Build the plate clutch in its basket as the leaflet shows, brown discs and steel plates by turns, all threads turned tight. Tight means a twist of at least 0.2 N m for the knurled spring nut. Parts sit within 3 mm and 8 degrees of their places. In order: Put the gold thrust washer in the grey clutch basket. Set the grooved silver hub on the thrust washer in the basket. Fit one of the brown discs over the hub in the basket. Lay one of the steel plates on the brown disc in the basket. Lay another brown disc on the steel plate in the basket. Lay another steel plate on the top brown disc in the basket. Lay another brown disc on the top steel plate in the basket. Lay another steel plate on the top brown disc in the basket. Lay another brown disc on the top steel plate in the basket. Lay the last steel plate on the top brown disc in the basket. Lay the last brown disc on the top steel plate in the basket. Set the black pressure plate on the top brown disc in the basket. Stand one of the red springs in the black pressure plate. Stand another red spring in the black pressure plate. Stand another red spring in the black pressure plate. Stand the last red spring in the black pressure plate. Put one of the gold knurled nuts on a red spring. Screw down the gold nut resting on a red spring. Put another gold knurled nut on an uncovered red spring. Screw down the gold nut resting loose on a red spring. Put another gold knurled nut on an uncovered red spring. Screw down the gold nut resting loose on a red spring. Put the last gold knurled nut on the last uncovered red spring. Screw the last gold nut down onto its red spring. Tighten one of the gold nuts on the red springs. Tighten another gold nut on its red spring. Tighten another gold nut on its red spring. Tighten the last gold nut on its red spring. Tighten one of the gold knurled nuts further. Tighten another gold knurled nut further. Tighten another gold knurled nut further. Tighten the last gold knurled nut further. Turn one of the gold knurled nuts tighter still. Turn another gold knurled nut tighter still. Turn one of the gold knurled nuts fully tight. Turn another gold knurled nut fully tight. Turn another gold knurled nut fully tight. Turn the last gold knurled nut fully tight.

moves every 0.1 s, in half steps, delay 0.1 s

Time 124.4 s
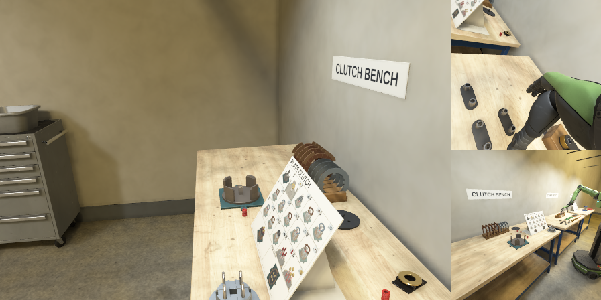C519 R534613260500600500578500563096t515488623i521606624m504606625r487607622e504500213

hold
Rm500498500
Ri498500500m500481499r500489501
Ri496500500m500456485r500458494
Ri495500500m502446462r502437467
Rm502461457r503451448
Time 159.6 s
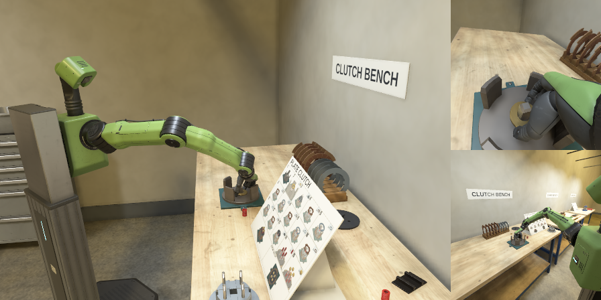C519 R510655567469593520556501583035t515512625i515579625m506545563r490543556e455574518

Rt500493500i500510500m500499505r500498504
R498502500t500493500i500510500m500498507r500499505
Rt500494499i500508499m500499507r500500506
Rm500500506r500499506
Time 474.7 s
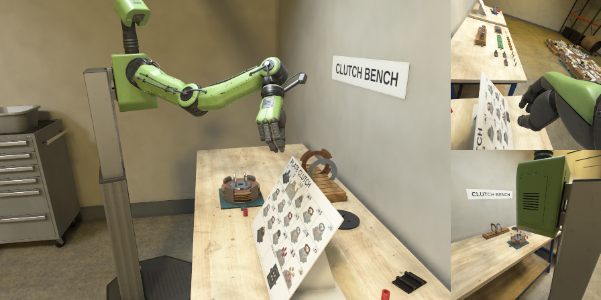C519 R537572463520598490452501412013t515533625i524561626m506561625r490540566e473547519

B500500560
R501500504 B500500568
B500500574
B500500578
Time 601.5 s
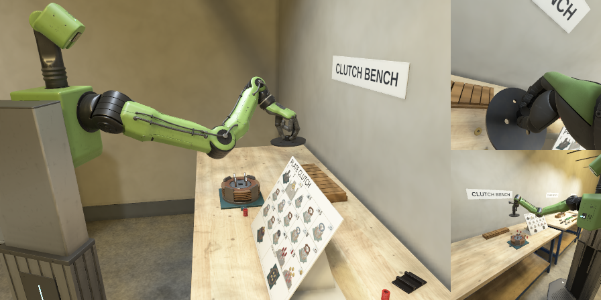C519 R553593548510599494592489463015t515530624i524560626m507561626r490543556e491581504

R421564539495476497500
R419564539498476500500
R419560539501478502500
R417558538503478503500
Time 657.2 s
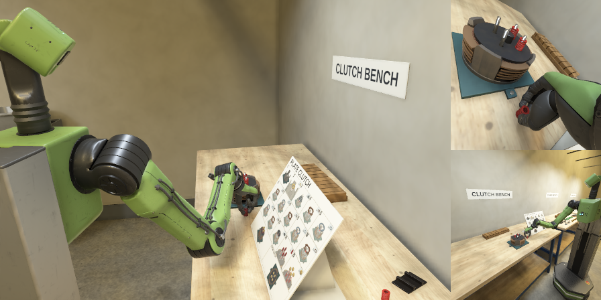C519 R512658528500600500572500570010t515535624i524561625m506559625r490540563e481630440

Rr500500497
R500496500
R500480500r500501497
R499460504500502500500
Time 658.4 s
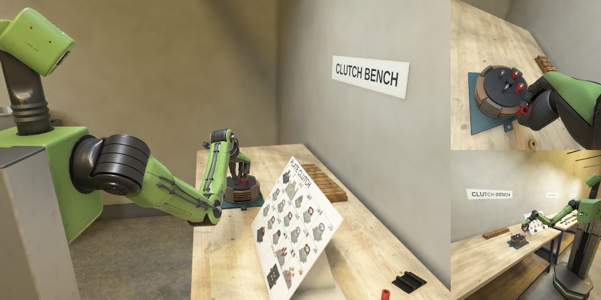C519 R506630544499600498562502579010t515535624i524561625m506558625r489543556e478616462

R484482603498472499500
R490498597503480499500
R494510574508488501500
R496516552511496500500
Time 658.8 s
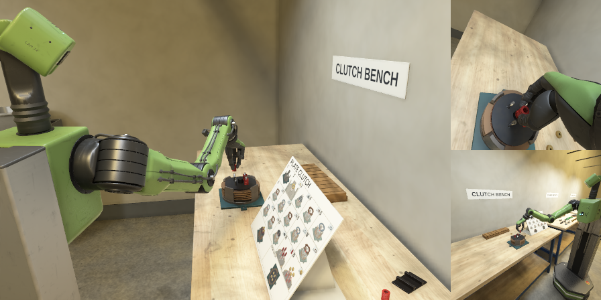C519 R503625565500600495545505589010t515535624i524561625m506558625r489543555e474597478

R499514527
hold
hold
R500502500
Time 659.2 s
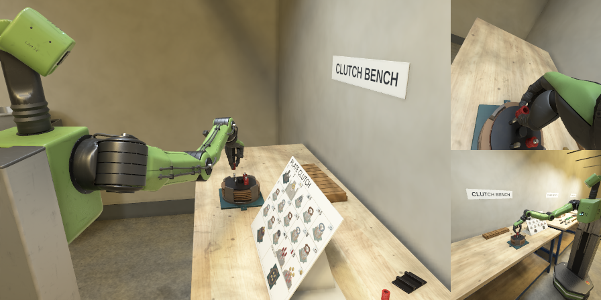C519 R503627572500600499543501590010t515535624i524561625m506558625r489543555e473592481

R500502500
hold
hold
R501502498
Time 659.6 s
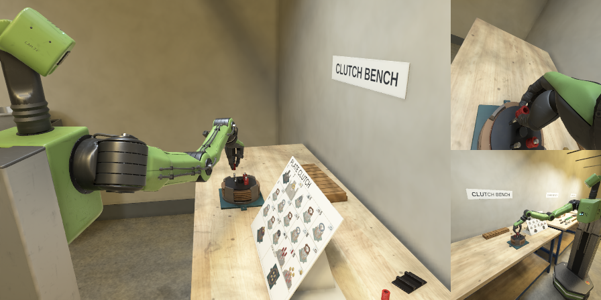C519 R503628572500600500543500590010t515535624i524561625m506558625r489543555e473592481

R501506496
R501508496500502500500
R503510497
R503510497
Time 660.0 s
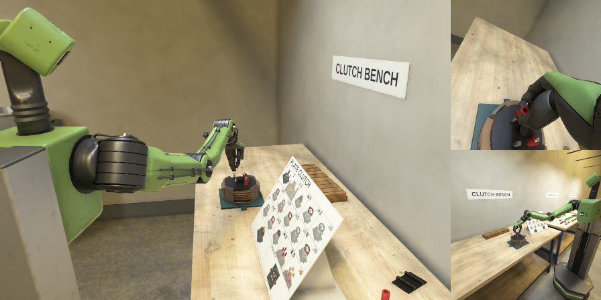C519 R503629571500600500544500590010t515535624i524561625m506558625r489543555e473593480

R501512496
R501510498
R500510500
R500510500
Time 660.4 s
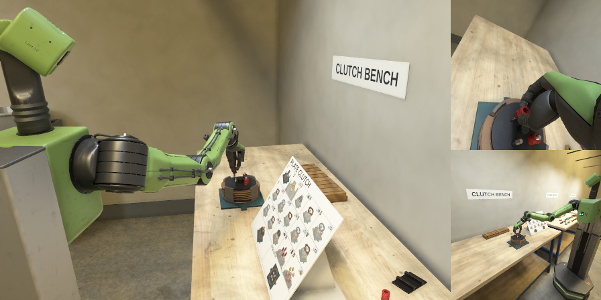C519 R504631571500600500544500590010t515535624i524561625m506558625r489543555e473594479

R498510499
R498506499
R500502500
hold
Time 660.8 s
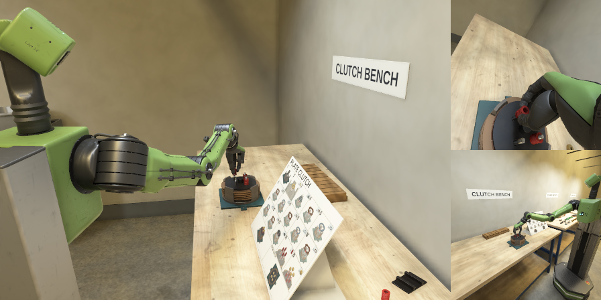C519 R504633571500600500544500590010t515535624i524561625m506558625r489543555e473595479

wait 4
R500498500
hold
hold
hold
R500510500
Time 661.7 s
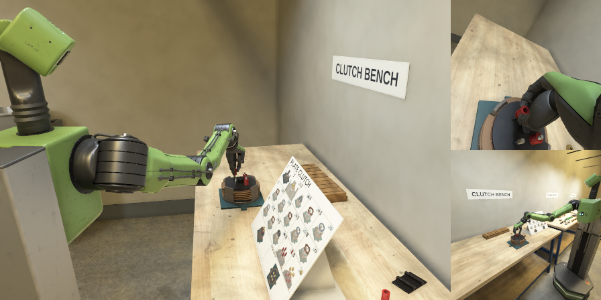C519 R504633571500600500544500590010t515535624i524561625m506558625r489543555e473595479

R500520500
R498524499
R498524499
R498524499
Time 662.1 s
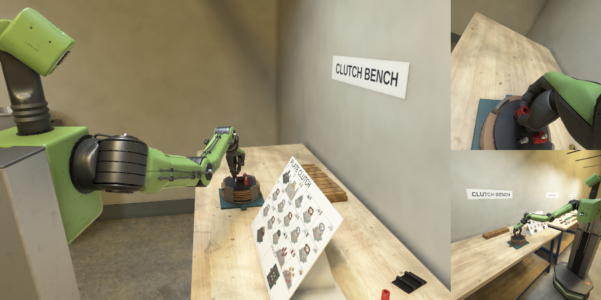C519 R504636571500600500544500590010t515535624i524561625m506558625r489543555e473595479

R500522500
hold
hold
R500500500
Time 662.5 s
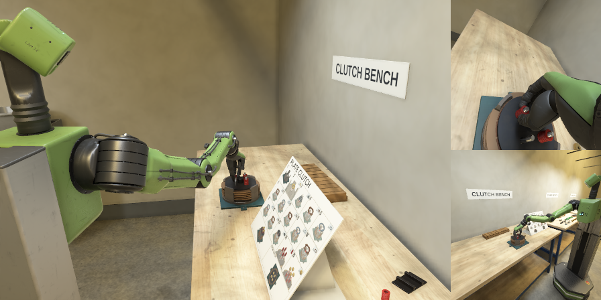C519 R504640571500600500544500590010t515535624i524561625m506558625r489543555e473596479

hold
hold
Rt501508498i499495499m500497499
Rt500503499i500498499m500499499
Rt500499500i500501500m500501500
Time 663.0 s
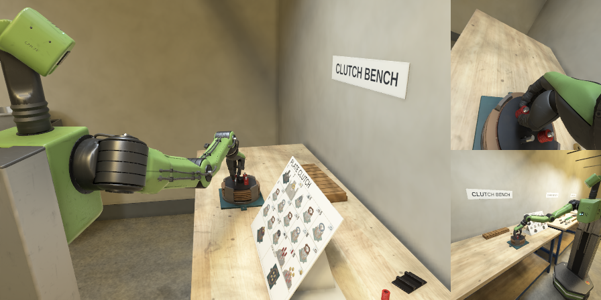C519 R504640571500600500544500590010t515534624i524561626m506558625r489543555e473596479

Rt500498500i500502500m500502500
Rt500497500i500504500m500503500
Rt500496500i500504500m500504500
Rt500496500m500505500r500498504
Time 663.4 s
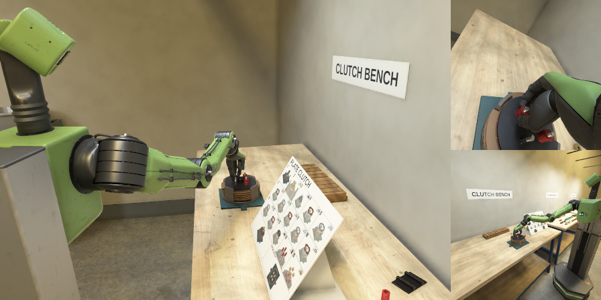C519 R504640571500600500544500590016t515531624i525564625m506561625r489543555e473596479

Ri499501500r500499505
Rr500500506
Rr501499506
R500496500
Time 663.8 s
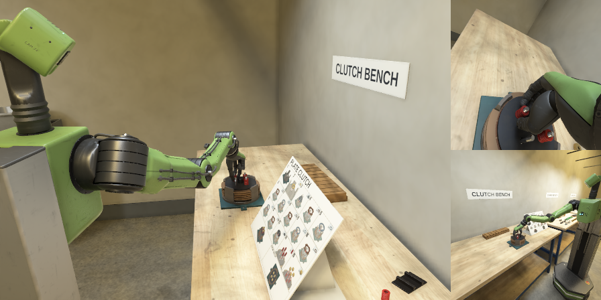C519 R504640571500600500544500590023t515528624i524566625m506566625r489542561e473596479

R500480500r500499503
R500464500
R500460500r500500501
R498464499
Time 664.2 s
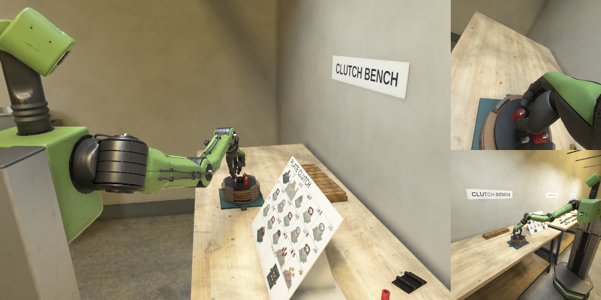C519 R504635571500600500544500590023t515528624i524566625m506566625r490541565e473596479

R500478500
R500492500
hold
hold
hold
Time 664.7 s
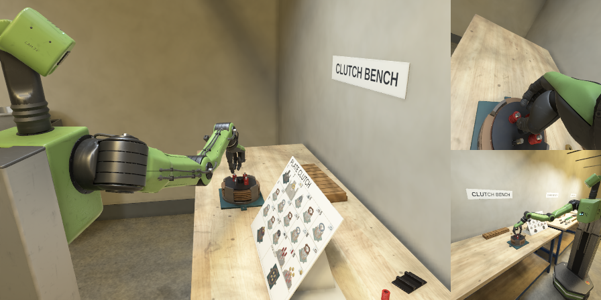C519 R504632571500600500544500590023t515528624i524566625m506566625r490541566e473595479

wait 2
R497502501
hold
R500500500
hold
R505498498t500495500i500504500m500504500
R521492490506504496500i500505500m500505500
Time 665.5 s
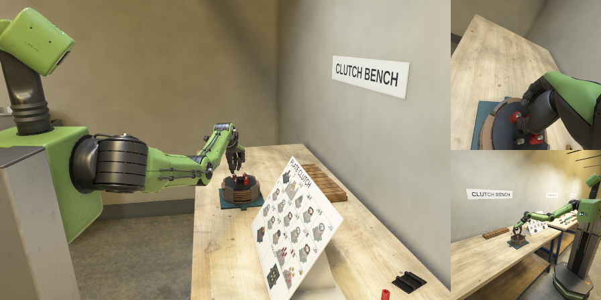C519 R503632571500600500544500590023t515528624i524566625m506566625r490541566e473595479

R543484482514506490500
R565474466521510484500t500498500
R578462454525512479500
R580454444525510477500
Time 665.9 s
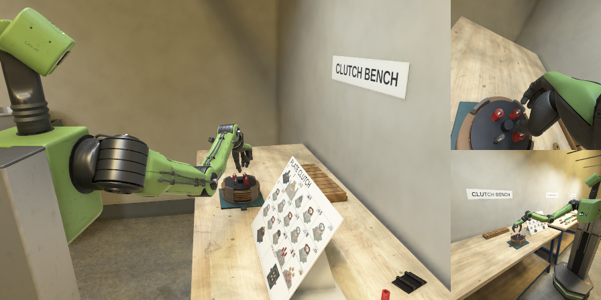C519 R514628566509599510548487587033t515523624i524571625m506571625r490541566e477602474

R575450440526510475500
R570446436526510475500
R566444435525508473500
R564440434525506473500
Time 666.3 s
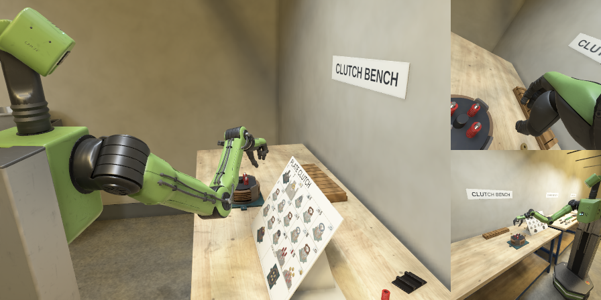C519 R530617554527592528549462578033t515523624i524571625m506571625r490541566e486612460

R562438435525504473500
R559434436525502473500
R561432439525500471500
R562432442525496471500
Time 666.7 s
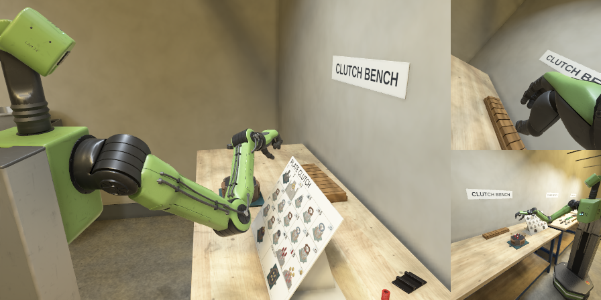C519 R544603542546578542541439568033t515523624i524571625m506571625r490541566e499615443

R563432444523494472500
R567434446521488471500
R572438448518482473500
R581448447513476477500
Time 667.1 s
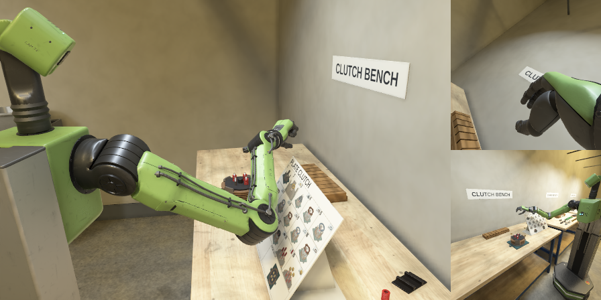C519 R558588531557559557522422558033t515523624i524571625m506571625r490541566e514607423

R586456444507470481500
R588470440498468489500
R585484435491468497500
R579500429483470505500
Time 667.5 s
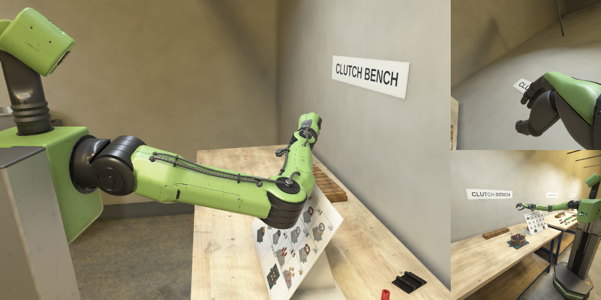C519 R576580519550551570501419558033t515523624i524571625m506571625r490541566e526584404

R572510420478472509500
R563518414474476514500
R552524410472480518500
R542532409469486521500
